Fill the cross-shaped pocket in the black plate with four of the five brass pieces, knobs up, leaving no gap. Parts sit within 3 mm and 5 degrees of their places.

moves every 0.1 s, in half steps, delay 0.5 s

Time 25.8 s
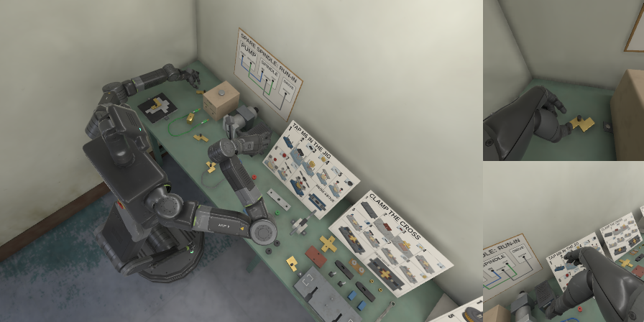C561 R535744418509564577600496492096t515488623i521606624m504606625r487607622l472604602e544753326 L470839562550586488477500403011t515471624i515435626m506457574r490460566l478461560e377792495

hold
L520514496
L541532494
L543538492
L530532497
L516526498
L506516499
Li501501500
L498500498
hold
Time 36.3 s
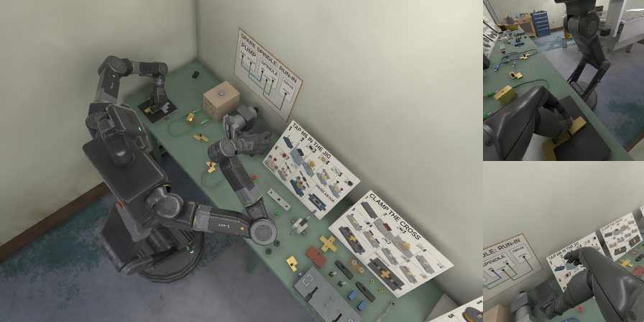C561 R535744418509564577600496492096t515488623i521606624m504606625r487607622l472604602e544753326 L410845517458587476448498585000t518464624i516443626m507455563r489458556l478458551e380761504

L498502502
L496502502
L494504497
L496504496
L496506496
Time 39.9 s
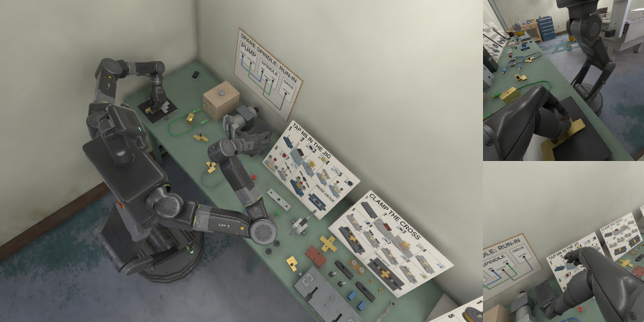C561 R535744418509564577600496492096t515488623i521606624m504606625r487607622l472604602e544753326 L410844518464589472444503583000t514465624i516444626m507455563r489458556l478458551e375765503

L500498498502496502500
L498498496504492504500
L498498496
L500500498502498500500
hold
L500500498500500500500
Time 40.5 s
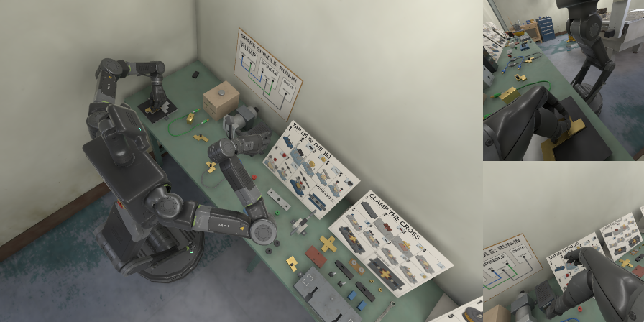C561 R535744418509564577600496492096t515488623i521606624m504606625r487607622l472604602e544753326 L410844518464589472445504583000t515465624i516444626m507455563r489458556l478458551e376765503

L500498498498502502500
L502498496
L502498496500500502500
L498498498500498502500
hold
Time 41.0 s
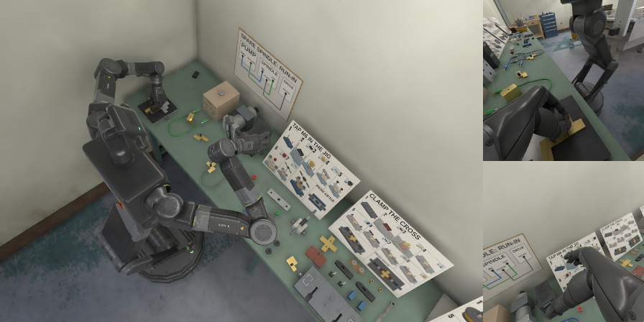C561 R535744418509564577600496492096t515488623i521606624m504606625r487607622l472604602e544753326 L410845518464589472441501581000t515465624i516444626m507455563r489458556l478458551e375764503

L498498498500502500500t504483494i503516494
L500498498498502500500
L498498496498500502500
L498500496
L498502498
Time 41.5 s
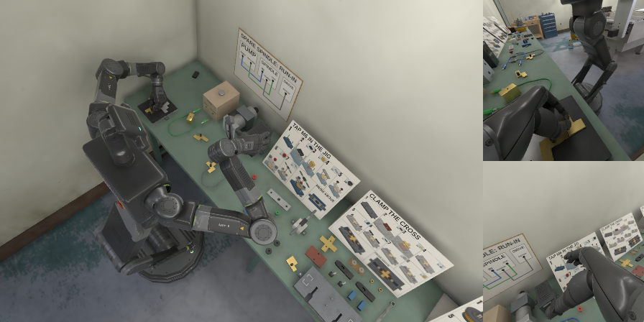C561 R535744418509564577600496492096t515488623i521606624m504606625r487607622l472604602e544753326 L410845518462588471441501581000t515465624i516444626m507455563r489458556l478458551e376765503

hold
hold
hold
hold
hold
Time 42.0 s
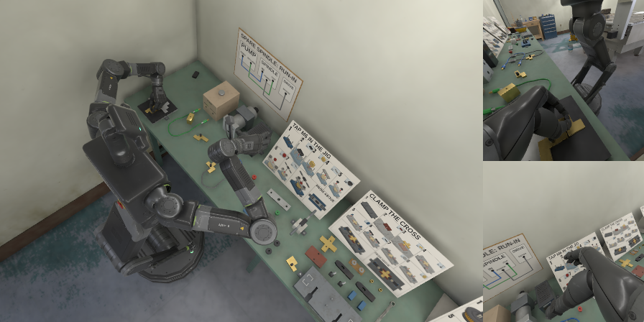C561 R535744418509564577600496492096t515488623i521606624m504606625r487607622l472604602e544753326 L410846517461587470442502581000t515465624i517443626m507455563r489458556l478458551e377766503

L498496496t502491497i501509497
L498494496t500499500i500501500
Lt500501500i500499500
L498492498t500501500i500498500
L500484498t501502500i500498500
L501476494t501503500i500498500
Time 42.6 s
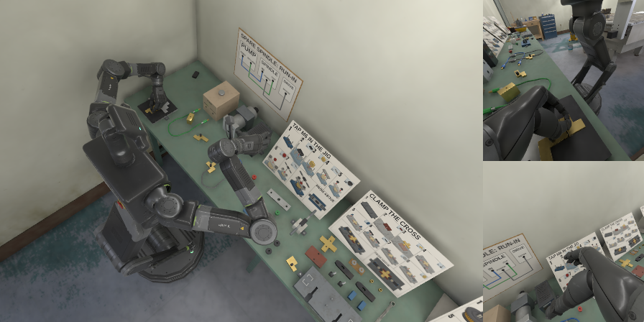C561 R535744418509564577600496492096t515488623i521606624m504606625r487607622l472604602e544753326 L410846518461587470442502581000t515464624i517443626m507455563r489458556l478458551e377766503

L501464472500498500500t500507500i499493499m500500502r500500503l500501503
L507452448500494500500t500504500i499494499m500501507r500501504
L529442429500484500500m500500505r500502507l501502506e441466488
L555440415500474500500i499499500m500500503e451470489
L579450415500468502500m500501504r500500504l500500503e475478493
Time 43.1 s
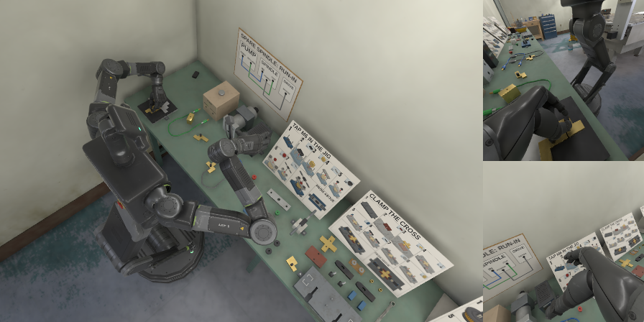C561 R535744418509564577600496492096t515488623i521606624m504606625r487607622l472604602e544753326 L410845517461587470442502581004t515467625i516441627m507455563r489458556l478458551e376765503

L596462423498466502500r500500502l500500502e498490500
L611472437498464500500m500501504r500500502e520494506
L618486447498462502500e535498510
L623496458498462502500m500499502l501500501e551496513
L626506466498462500500r500500501l501500501e569502515
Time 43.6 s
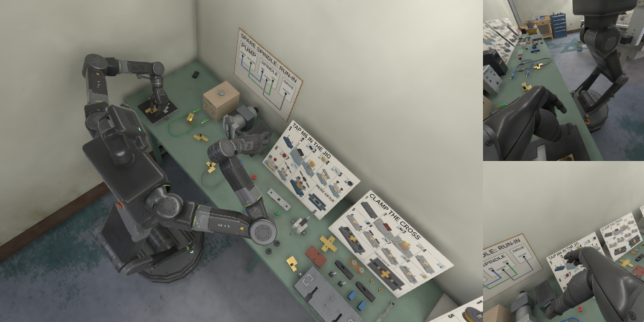C561 R535744418509564577600496492096t515488623i521606624m504606625r487607622l472604602e544753326 L418831501465587466431501572012t515472625i515434626m507456569r490460563l478461557e364758501

L626516482500464500500e573516511
L621524498500466500500e578530508
L603534514498474498500
L580540526500482498500
L553536529e549542495
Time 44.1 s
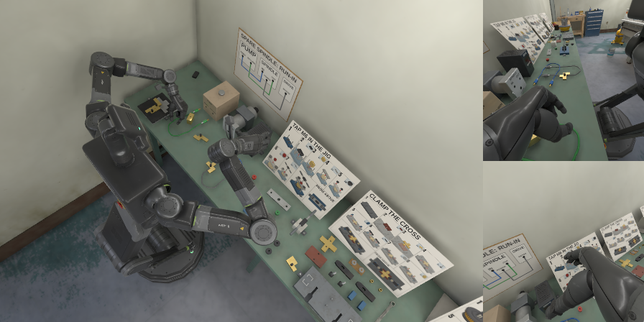C561 R535744418509564577600496492096t515488623i521606624m504606625r487607622l472604602e544752326 L450826486477586455411500546011t515472625i515435626m507457573r490459565l478461559e371756503

L531528527502496498500
L514520519
L507510513
L501504506500500500500
hold
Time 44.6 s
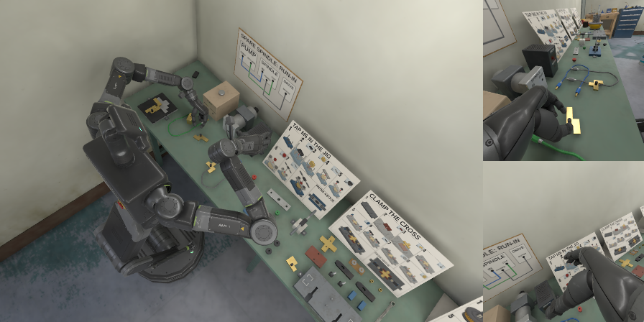C561 R535744418509564577600496492096t515488623i521606624m504606625r487607622l472604602e544753326 L478834488487586450403500524011t515472625i515435626m507456574r490459566l479461559e390762504

hold
hold
hold
hold
hold
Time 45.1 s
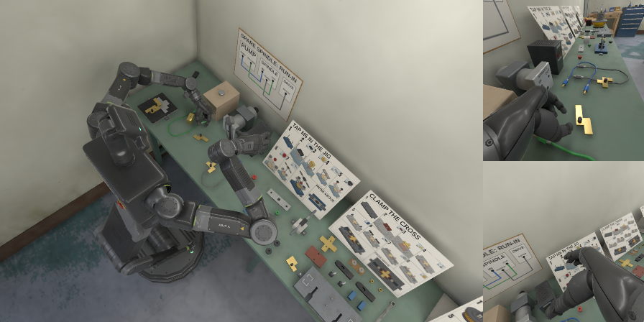C561 R535744418509564577600496492096t515488623i521606624m504606625r487607622l472604602e544753326 L481838492488586450403500523011t515472625i515435626m507456574r490459566l479461559e396768503

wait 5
L494518477
L490536459500498500500
L490540459
L493534469
L496526480
L497516490
hold
L498500498
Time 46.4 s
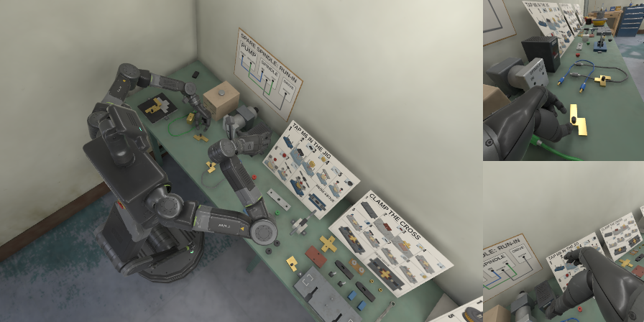C561 R535744418509564577600496492096t515488623i521606624m504606625r487607622l472604602e544753326 L480843488488586450403500523011t515472625i515435626m507456574r490459566l479461559e395770503

hold
hold
Lt500494500i501506500
hold
Lt500494500i501507500
L498500500t500494500i501507500
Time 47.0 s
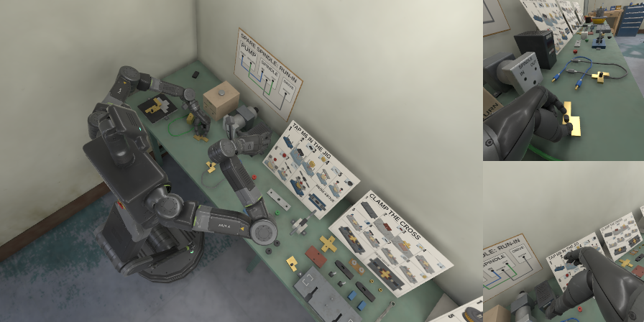C561 R535744418509564577600496492096t515488623i521606624m504606625r487607622l472604602e544753326 L479849483489586450403500522011t515472625i515435626m507456574r490459566l479461559e395773502

Lt499499500i500506500
Lt499498499i500504499
Lt500492497i501508497m500500499r500500499
Lt501485495i502513494m500500497r500500497l500500497
Lt502482494i503516493
Lm500500497r500500497l501500497
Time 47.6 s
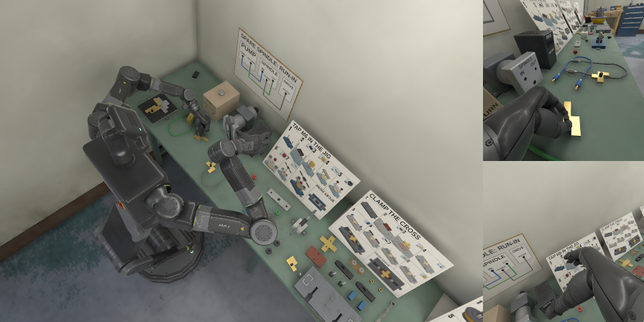C561 R535744418509564577600496492096t515488623i521606624m504606625r487607622l472604602e544753326 L479849483489586450403500522002t516466625i516442627m507456574r490459566l479461559e395773502

Li503516494m500500497r500500497l501499498
Lt501488496i502511496m500500497l501499498
L498494498t500492498i500507498m500500497r500500497l500500498
L498486498m500500497l500500498
L500470500m500500497r500499497l500500498e496480504
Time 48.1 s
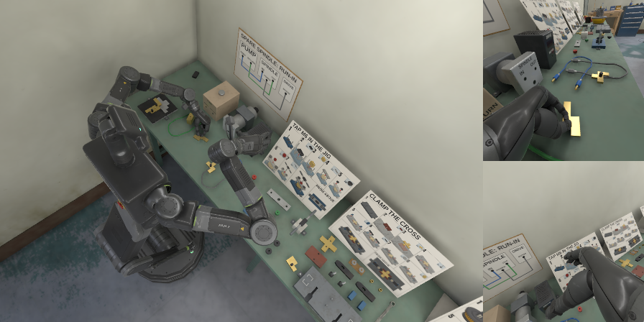C561 R535744418509564577600496492096t515488623i521606624m504606625r487607622l472604602e544753326 L479849483489586450403500522000t515465624i516444625m507456571r490459563l479461556e395773502

L500454500t501492498m500500497l500499498e493470505
L500450498i502510497m500499498e491472505
L498458498t502490497i502511496m500499498r500499498l500499499e493476505
L498472498t502488496i502513495l500499499
L498486500t502486496i502514495
Lt502485495i502515495m500500499r500499499
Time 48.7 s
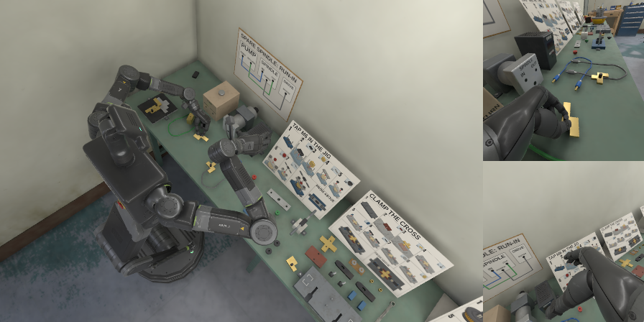C561 R535744418509564577600496492096t515488623i521606624m504606625r487607622l472604602e544752326 L479847483488586450403500522001t515465625i516442626m507456566r490459559l479460553e394771503

Lt503483494i503516494
hold
L490488497500496500500i503517493
L474472495500488500500
L458464500500472500500
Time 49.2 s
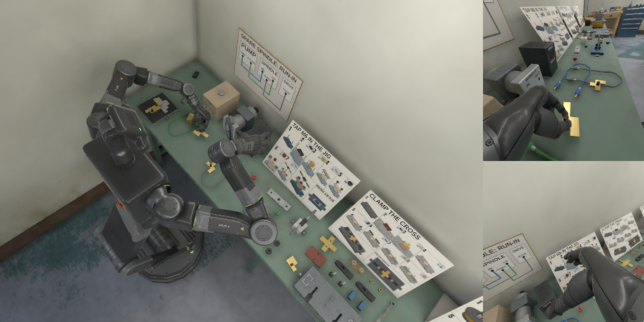C561 R535744418509564577600496492096t515488623i521606624m504606625r487607622l472604602e544753326 L479838483489586450403500522001t515465625i516443626m507455564r490458557l478458551e392766504

L449466507498456500500
L448472515496446500500
L450478521498444500500e415460486
L454484520498446500500e427464483
L460486518498450500500e432478479
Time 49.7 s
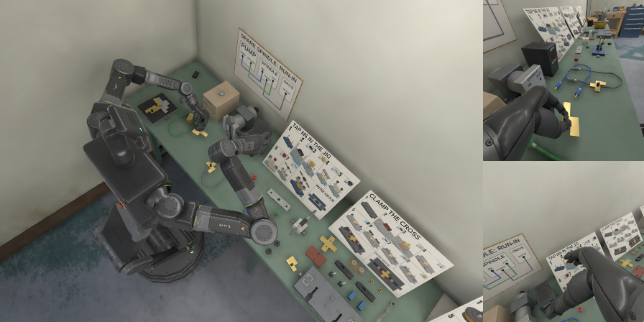C561 R536744418509564577600496492096t515488623i521606624m504606625r487607622l472604602e544753326 L477835483491586449402500518000t515464624i516443626m507455563r490457556l478458551e388764504

L464488517498456502500
L466490517498460500500
Re502500500 L471492513498464500500e452508479
L473494513498464500500
L470496517498460500500
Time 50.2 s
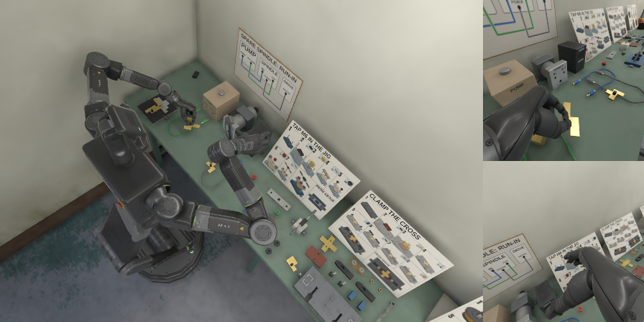C561 R535744418509564577600496492096t515488623i521606624m504606625r487607622l472604602e544753326 L464829487516585450404500470000t515464624i516443626m507455563r490457556l478458551e364755501

L464492523498452500500
L459494526498446500500
L459494528500442498500
L459496528500442498500
L461496530500442496500
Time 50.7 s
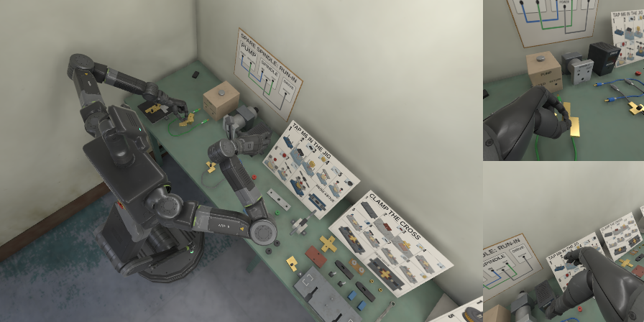C561 R535744418509564577600496492096t515488623i521606624m504606625r487607622l472604602e544753326 L456827492534584457422499437000t515464624i516443626m507455563r490457556l478458551e349755495

L463498528498442496500
L463500528498442498500
L463502530500442500500
L465504531500442500500
L467506531500442498500
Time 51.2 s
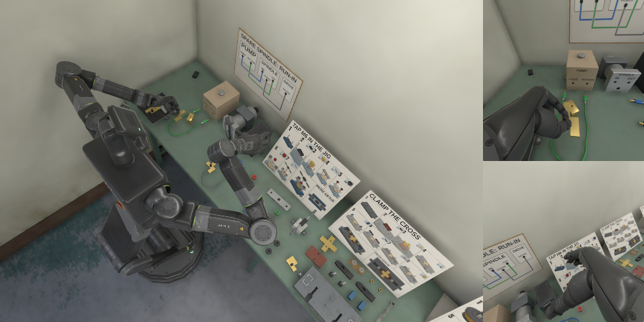C561 R535744418509564577600496492096t515488623i521606624m504606625r487607622l472604602e544753326 L446826500551583478462499407000t515464624i516443626m507455563r490457556l478458551e338758487

L467508531500444498500
L467510533500442500500
L468512535500442500500
L475512532502448500500
L484510524502460500500e535522515
